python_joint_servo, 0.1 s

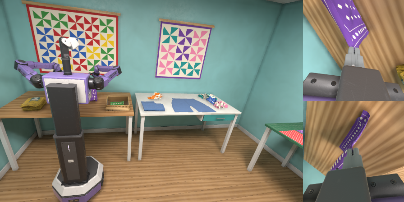R joints 112 38 68 91 87 68 -106, 601 -110 299, 28 30 -91, -63 -66 -41, 2. L joints 121 51 55 95 95 65 62, 596 227 299, 29 -29 -91, -65 64 -41, 1. Torso joints 834. Base. Camera -1305 -464 881, 90 -20 -39, -17 -98 9
right.servo_j([1.950, 0.662, 1.184, 1.592, 1.527, 1.180, -1.845])
right.gripper.move(0.002)
left.servo_j([2.118, 0.896, 0.967, 1.652, 1.655, 1.143, 1.083])
left.gripper.move(0.001)
torso.move(0.834)
base.move(0.000, 0.000, 0.000)

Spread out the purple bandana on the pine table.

right.servo_j([1.934, 0.719, 1.152, 1.722, 1.464, 1.111, -1.738])
right.gripper.move(0.005)
left.servo_j([2.117, 0.968, 0.927, 1.783, 1.588, 1.074, 1.174])
left.gripper.move(0.000)
